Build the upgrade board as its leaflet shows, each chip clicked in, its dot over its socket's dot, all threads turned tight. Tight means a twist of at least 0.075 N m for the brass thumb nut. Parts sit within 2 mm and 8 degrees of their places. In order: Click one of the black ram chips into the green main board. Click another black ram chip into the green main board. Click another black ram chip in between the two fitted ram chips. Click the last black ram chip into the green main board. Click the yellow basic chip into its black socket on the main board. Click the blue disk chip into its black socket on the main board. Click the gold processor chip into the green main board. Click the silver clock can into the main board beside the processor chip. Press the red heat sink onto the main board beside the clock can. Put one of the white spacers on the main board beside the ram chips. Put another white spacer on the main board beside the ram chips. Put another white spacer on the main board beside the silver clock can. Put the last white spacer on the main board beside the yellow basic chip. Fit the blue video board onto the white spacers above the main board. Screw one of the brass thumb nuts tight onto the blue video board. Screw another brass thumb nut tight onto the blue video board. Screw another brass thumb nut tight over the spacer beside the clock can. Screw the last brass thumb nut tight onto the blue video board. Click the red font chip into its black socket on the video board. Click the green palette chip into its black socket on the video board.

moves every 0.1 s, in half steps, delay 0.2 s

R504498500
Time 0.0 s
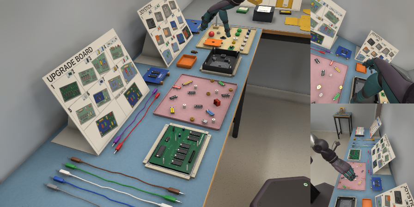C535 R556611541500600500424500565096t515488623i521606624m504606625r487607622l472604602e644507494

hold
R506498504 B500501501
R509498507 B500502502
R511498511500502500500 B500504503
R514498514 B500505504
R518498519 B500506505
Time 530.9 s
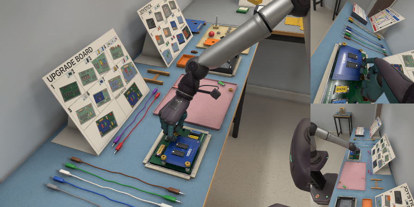C535 R511664443501600501426501432005t507533605i528561608m507545569r490541563l479541556e600559464

Rt506509498i495490497
Rt509512496i494488495
Rt508508498i495491496
hold
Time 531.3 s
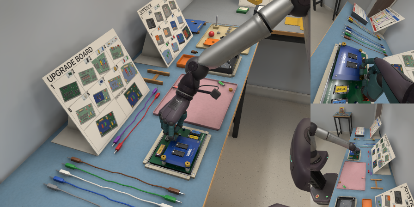C535 R511664444501600501426501433000t509537606i527556608m507545569r490541563l479541556e600559464

hold
Rt508507496
hold
Ri497491495
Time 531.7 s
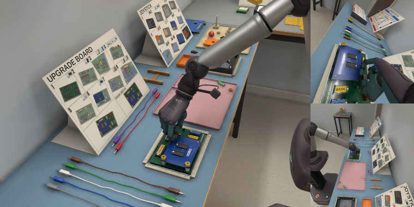C535 R511664444501600501426501433000t509537606i526557609m507545569r490541563l479541556e600559464

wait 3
Rt505508496
Rt501503498i498497497
Rt497498499i501503499
Rt498497500i502504500
Rt501496500i499505500
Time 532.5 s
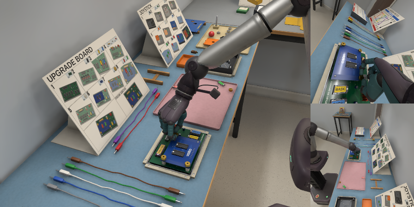C535 R511664443501600501426501433000t508536605i527558608m507545569r490541563l479541556e600559464

Rt505496500i495505500
Rt509497500i492504500
Rt501500500i499500500
Rt500499500i499500500m500500501
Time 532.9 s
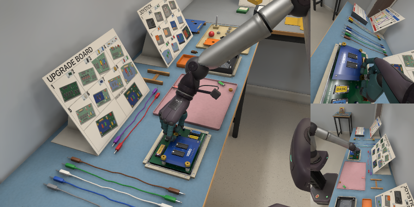C535 R511664443501600501426501432007t514532606i522563608m507545569r490541563l479541556e600559464

Rt503497501i497501500m499499504r500500502l500499502
Ri495502500m499499505l500498503
Rt504504501i496495500r500500503l500499503
Rt502505500i499495500
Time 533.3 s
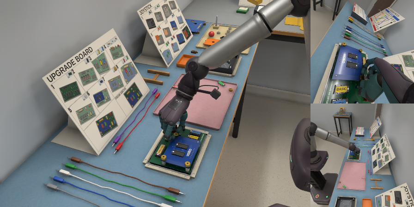C535 R511664443501600501426501433010t517529606i519564608m506544573r490540564l479539558e600559464

Ri500495500
Rt500498500i500497500
Rt501507496i502491495m500500499r500500499l500500499
Rt502515491i503484490m501500497r500500497l500500497
R502498500500504502500t503518489i504483488l501500497
R504498500498516502500t502513493i502487492m500500497r500500497
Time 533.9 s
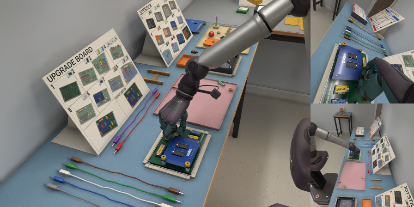C535 R511664443501600501426501432003t517533606i519559608m506544574r490541565l479539559e599559464

R506498500498532502500t501514493i502486492m500500497r500500497l501501498
R504498502498542502500t502516491i503484490m500500497l501500498
R504498502500548500500t503518490i503482488m500500497r499500497l500500498
R504500502500550500500t505520488i505480486m500500497r499500497l500500498
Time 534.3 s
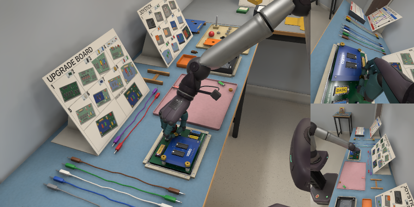C535 R511664443500600500420500440003t516534606i518559608m506544570r491541561l479540556e601557462

R504500502500550500500t506521487i505479485m500500497l500500498
R504500502500550500500m500500497r500501497l500501498
R504500502500546500500i505480486m500500497l500501498
R504500502502534500500
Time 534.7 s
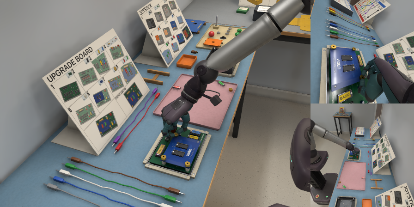C535 R512664444500600499406500467002t514534606i518559608m506544565r490540558l479540553e603554454

Rt506515492i503485491m500501499
Rt503505498i501495498m500500501r500500501l500500501
Rt501498500i500501500
Rt501496500i499503500
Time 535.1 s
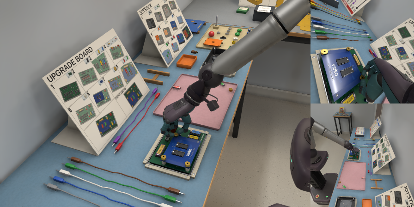C535 R512664443500600500402500481002t513534606i518559608m506544563r490541557l478541552e603553448

Rt500494500i499507499m500500501l500499501
Rt502493501i499508499m500500505r500500503l500500502
Rt503497500i500505499m500500506r500500504l500500503
Ri500501500m500500506r500499503l500500503
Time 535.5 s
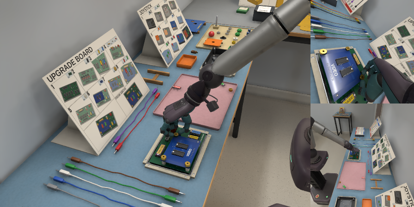C535 R512664444500600500402500482009t513530606i518563608m506544565r490541558l478540553e603553448

Rt502501500m500500505r500500502l500500503
Rr500500502
Rr500500502
Rt501500500m500500501r500500502l501500501
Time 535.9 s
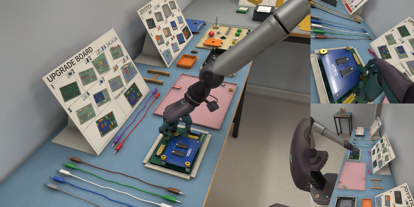C535 R512664444500600500402500482012t516528606i518566608m506544572r490541562l478540557e603553448

R502498500r500500502
Rr500500502
Rr500500502l500499501
R502498500500492500500
R502498500500478500500
R502500500498464500500l501500501
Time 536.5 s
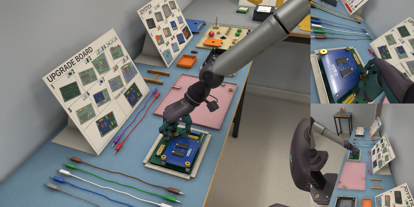C535 R512664444500600500402500480012t517528606i518566608m506543574r490540566l478540559e603553448

R500500502498458502500l501500501
R500498502498454502500e493518551
R502496500500454502500
R502498500500454500500
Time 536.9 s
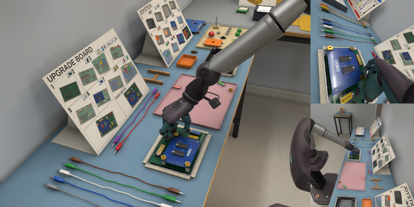C535 R512664444500600500408500461012t517528606i518566608m506543574r490541566l479539559e603555456

R502498500500454500500
R500500500500454500500
R502500500500454500500
R502500500500454500500
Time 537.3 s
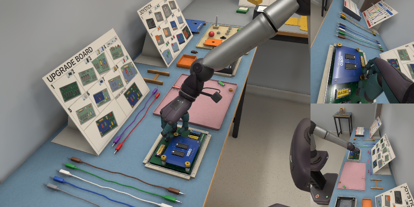C535 R511664444500600500423500436012t517528606i518566608m506543574r490541566l479539559e601558462

R502498500500456500500
R500498500500464500500
R502498500498478500500
hold
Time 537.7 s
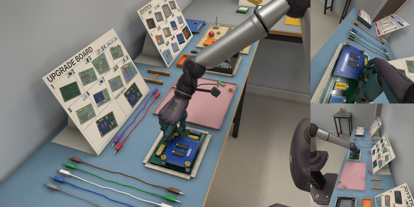C535 R511664443500600500439500421012t517528606i518566608m506543574r490541566l479539559e598561467

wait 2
Rt500501500i500499500
Rt500505500i500495500
hold
Ri500495500
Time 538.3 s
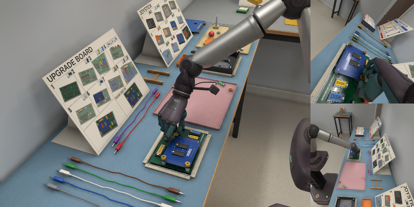C535 R511664443500600500442500418011t517528606i518566608m506543574r490541566l479539559e597562468

Rt500502500i501495500
Ri501495500
Rt500497500i500499500
Rt500501498i500497498m500500499r500500499l500500499
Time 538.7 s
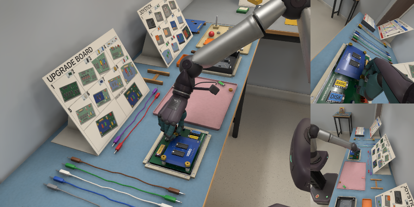C535 R511664443500600500442500418005t517531606i518560608m506543574r490541566l479539559e597562468

Rt501505497i501494496m500500497r500500497l500500497
Rt501508496i502492495
Rm500500497r500500497
Rt501508497i502490495m500500497r500500497l501501498
Rm500500497l501501498
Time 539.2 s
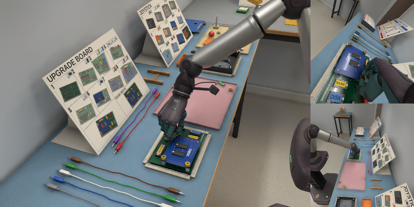C535 R511664443500600500442500418003t518534605i519559608m507544570r490540563l479540557e597562468

Rm500500497r500500497l501501498
Rm500500497r500500497l500500498
Rm500500497l500500498
Rm500500497r500501497l500500498
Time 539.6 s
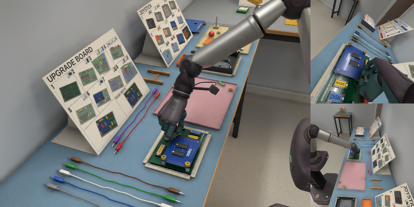C535 R511664443500600500442500418003t518534606i519559608m507544567r490540560l479541554e597562468

hold
Rm500501498l500501498
hold
Rr499501499
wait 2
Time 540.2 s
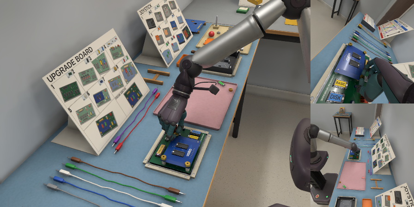C535 R511664443500600500442500418003t518534606i519559608m507545563r490542556l478542551e597562468

Rt501509496i501492496m500500501r500500501l500500501
Rt500501499i500501499m500500502r500499502
Rt500498500i500505500m500500503r500499503l500499502
Rt497498500i503504500l501499502
Rt494498500i507501500m500500502r500500502
Rt490501500i509498500m500500502r500500502l501500502
Rt491502500i508496500
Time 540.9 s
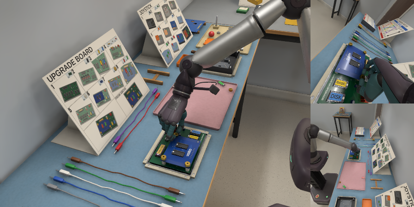C535 R512664443500600500442500418007t515532605i522563608m507545566r490541559l479541553e597562468

Rt496504500i503495500m500500502r500500502
Rt503508498i497491497
Rt507512496i493488495l500500501
Rt509509497m500500501
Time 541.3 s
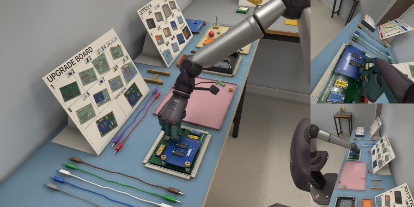C535 R511664443500600500442500418000t508536605i528557608m507544569r490541562l479541555e597562468

hold
Rt509508496
Rt510508495i495491494r500500501
hold
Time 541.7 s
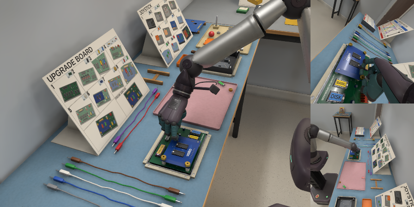C535 R512664443500600500442499418000t509537606i526557609m506544569r490541562l479541556e597562468

Rt511508495
Rt512509494i495491494m500500501
Rt513509494
hold
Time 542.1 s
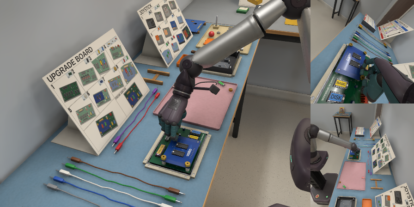C535 R511664443499600500443499418001t510536606i521559609m506544570r490541563l479541556e597562468

Rt508498499i499501499
Ri499504500
Rt507496500i500506500
Rt501497500i501504500
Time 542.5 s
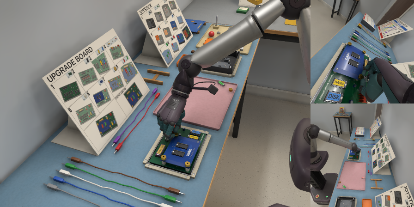C535 R511664444500600500442500418003t516534605i518560608m507544570r490541563l479541556e597562468

Rt495499500i505501500
Rt490501500i509498500
Rt489502500i510496500
Rt493503500i506495499
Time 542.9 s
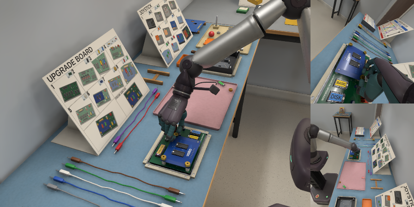C535 R512664443500600500442500418007t514532605i523563608m507544570r490541563l479541556e597562468

Rt500506499i500493498
Rt506511497i495489496
Rt508512496i493489495
Rt508508497
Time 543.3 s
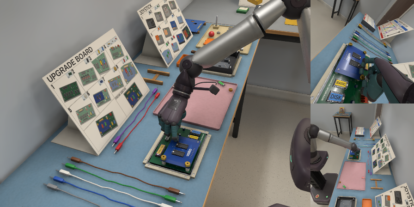C535 R511664444500600500442499418000t509537605i528556607m507544570r490541563l479541556e597562468

hold
Rt510508496i496491495
Rt511508495i496491494
Rt512509495
Rt513509494
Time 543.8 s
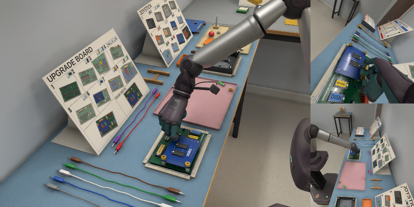C535 R512664443500600500443499418000t508537606i525557609m507544570r490541563l479541556e597562468

Ri498490494
Rt510510494
Ri499490494
Rt507507496i499493496
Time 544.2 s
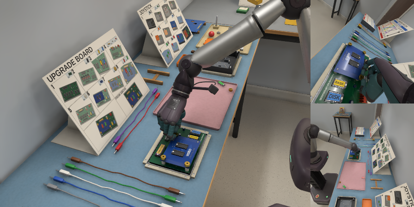C535 R511664444499600500442499418001t512535606i521558609m507544570r490541563l479541556e597562468

Rt507501498i498500498
Rt508497499i499505499
Rt507496500
Ri500504500
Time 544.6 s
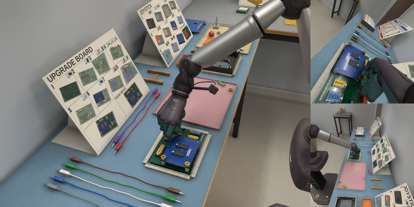C535 R511664444500600500442500418003t515535605i518560608m507544570r490541563l479541556e597562468

hold
Ri501501501
Ri500499500
Rt499499501i499500500m500500502r500500501
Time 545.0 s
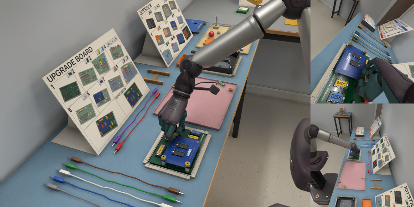C535 R512664443500600500442500418008t519531606i518564608m507544570r490541563l479541556e597562468

Rt499498501m500499504r500499503l500500502
hold
Rt499497500i500502500m500500502r500500502
Rm500500501r500500501l500499501
hold
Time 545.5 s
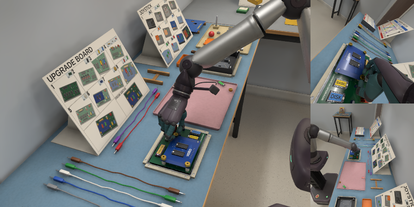C535 R511664443500600500442500418011t518529606i517565608m507544574r490540566l478541558e597562468

Rl500499501
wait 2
R502490500l501500501
R504480502
R511468511
R522462527
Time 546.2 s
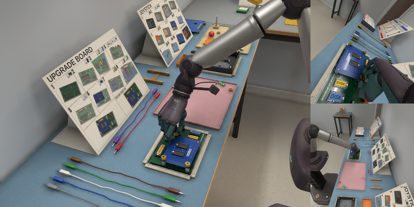C535 R511663443500600500442500418012t517527606i518566608m507544575r490540566l479539559e597562468

R539462550500498500500
R556466569
R571472586
R580476597500498500500
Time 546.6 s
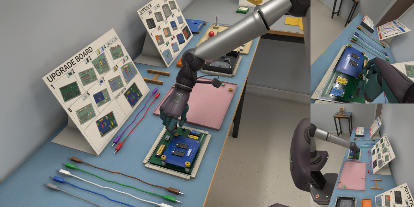C535 R515658448500600500442500418012t517527606i518566608m507544575r490540566l479539560e604559467

R585482603
R585486605
R587492605500498500500
R587496605
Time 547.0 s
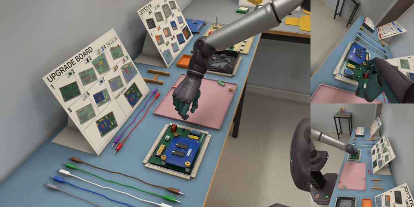C535 R527654464499600500443499418012t517527606i518566608m507544575r490540566l479539560e613556468

R587498605
R587500605
R587502605500498498500
R587506605
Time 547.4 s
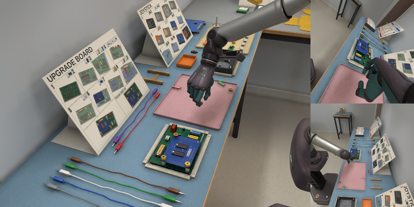C535 R543654483499600500444499417012t517527606i518566608m507544575r490540566l479539560e620556470

R587508605
R587512605500498500500
R585516605
R585522603502498500500
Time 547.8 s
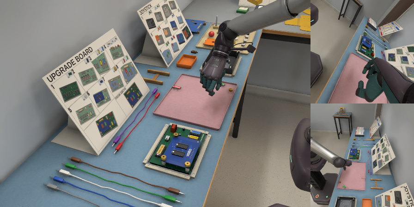C535 R557655500499600499445499417012t517527606i518566608m507544575r490540566l479539560e625558475

R578530593
R569536582
R552542561500498500500
R535542540
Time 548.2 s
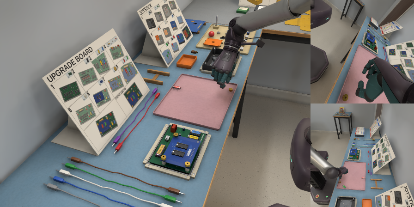C535 R569660516499600500445500416012t517527606i518566608m507544575r490540566l479539560e628563482

R519536521
R508524507
R504514502
hold
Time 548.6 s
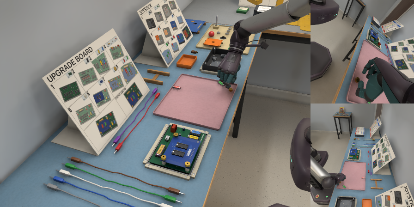C535 R574665521499600499446499416012t517527606i518566608m507544575r490540566l479539560e629566488

hold
hold
hold
hold
R500498498
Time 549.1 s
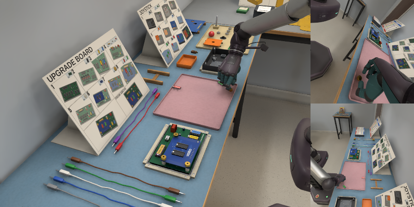C535 R574667521499600500446499416012t517527606i518566608m507544575r490540566l479539560e629567488

R500498496
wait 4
R502500498
R502506498500500498500
R500510498
R500514498502500498500
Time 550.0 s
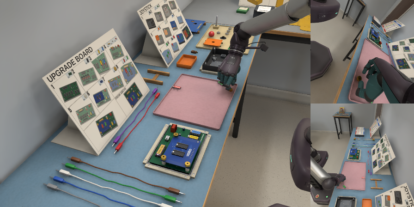C535 R574667521499600500446499416012t517527606i518566608m507544575r490540566l479539560e629567488

R500514498
R502514498
R502514498
R502510498
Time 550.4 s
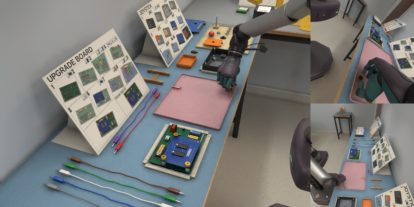C535 R574669521501600500446501416012t517527606i518566608m507544575r490540566l479539560e629567489

R502506498
hold
hold
Rt500505500i500495500
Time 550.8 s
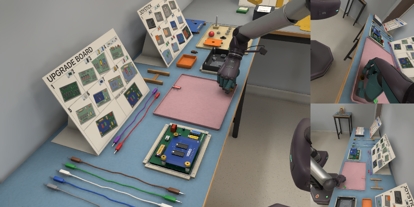C535 R574671521501600500446501416012t517527606i518566608m507544575r490540566l479539560e628568489

hold
Ri500495500
Ri501495500
Rt500501500i501495500
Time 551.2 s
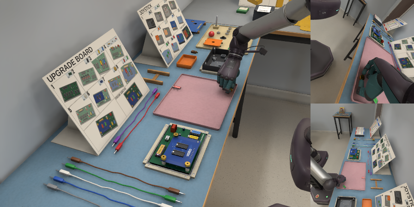C535 R574671521501600500446501416006t517532606i518562608m507544575r490540566l479539560e628568489

Rt500498500i500499500
R500500498t500500499i500498498m500500499r500500499l500500499
Rt501503498i501497497m500500497r500500497l500500497
hold
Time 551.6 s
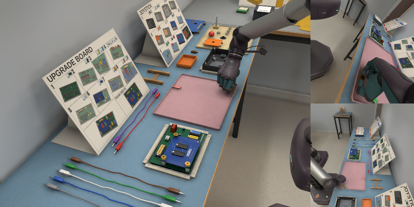C535 R574671521500600500446501416006t517531606i518559608m507544574r490540566l479539559e628568489

Rt501505498i501496498m500500497r500500497
Rt500504499i500495499m500500497r500500497l501501498
Rm500500497l501501498
Rm500500497r500500497l501501498
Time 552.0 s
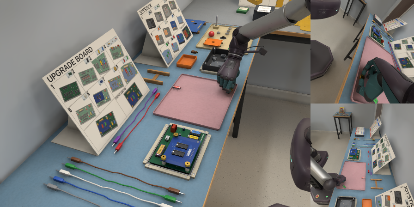C535 R573671521500600500446501416003t518533606i519559608m507544571r490540562l479540556e628568489

Ri501495498m500500497r500500497l500500498
R502498500
R502488500i501495497m500500497r500501497l500500498
R500476496
